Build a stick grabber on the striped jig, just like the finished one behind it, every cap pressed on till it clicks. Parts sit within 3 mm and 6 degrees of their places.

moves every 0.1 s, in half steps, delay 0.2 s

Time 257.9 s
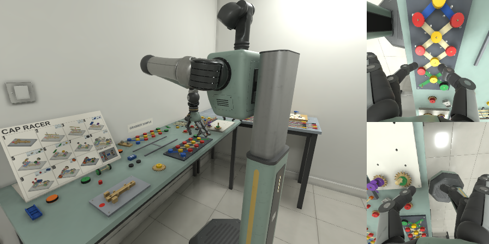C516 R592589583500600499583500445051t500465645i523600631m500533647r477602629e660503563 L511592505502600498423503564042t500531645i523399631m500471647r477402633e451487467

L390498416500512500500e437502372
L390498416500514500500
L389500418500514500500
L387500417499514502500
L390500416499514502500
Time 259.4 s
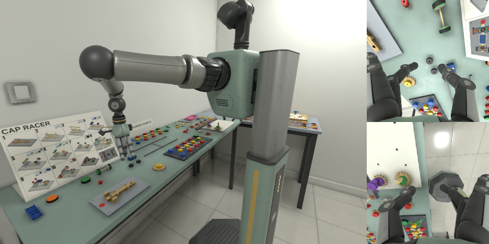C516 R592589583500600499583500445051t500465645i523600631m500533647r477602629e660502563 L419592438503600497453503588042t500531645i523399631m500471647r477401633e442495375

L406510433499514504500e497508503
L422526442499514504500e493516510
L440540456499512502500
L460544473499508502500
L478538483499504502500e491518514
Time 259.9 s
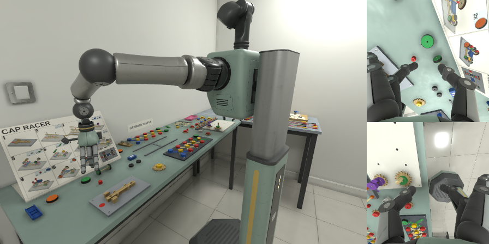C516 R592589583500600499583500445051t500465645i523600631m500533647r477602629e660502563 L394596420502600497464503593042t500531645i523399631m500471647r477401633e442497375

L494524494499502502500
L499510497
L502502501
hold
hold
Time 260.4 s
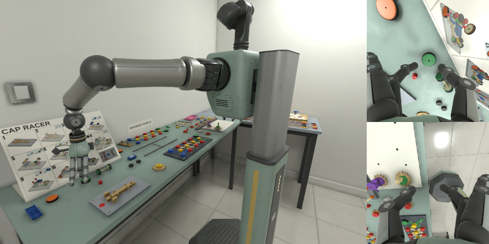C516 R592589583500600500583500445051t500465645i523600631m500533647r477602629e660503563 L389604417501600497467503594042t500531645i523399631m500471647r477401633e441500377

hold
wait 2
L504496501
hold
L502498501
hold
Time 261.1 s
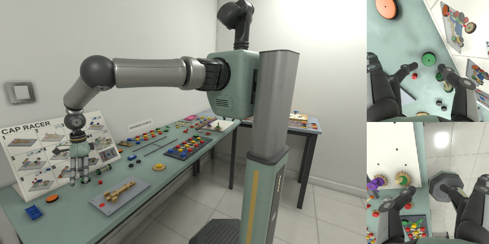C516 R592589583500600500583500445051t500465645i523600631m500533647r477602629e660503563 L390604417501600497467503594042t500531645i523399631m500471647r477401633e441500377

hold
L501508498t500502500m500498500
L499520496t500504500m500496500
L497530497
L499532497e496518513
L501524498
L501512496
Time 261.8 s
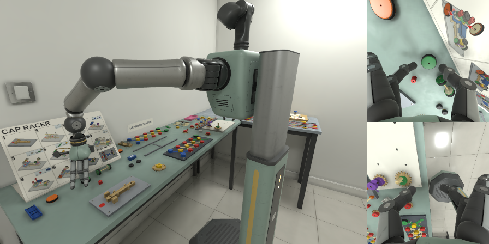C516 R592589583500600500583500445051t500465645i523600631m500533647r477602629e660503563 L389609417501600497467503594048t500533645i523399631m500468647r477401633e440502379

L500502500
hold
hold
L503498499t500499501i500498498m500502500r500496496
L503496499t500496501m500505500
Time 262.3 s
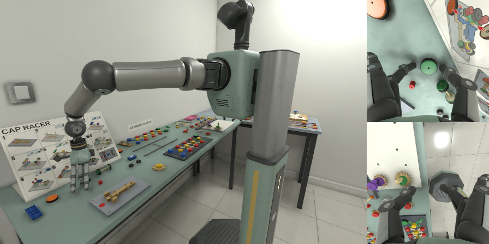C516 R592589583500600500583500445051t500465645i523600631m500533647r477602629e660503563 L389612417501600497467503594048t500534644i523399631m500468647r477401633e440503379

Lt500492500m500505500
Lt500495500m500505500
Lt500494500m500505500
Lt500495500m500505500
Lt500488497i500499499m500517495r500497497
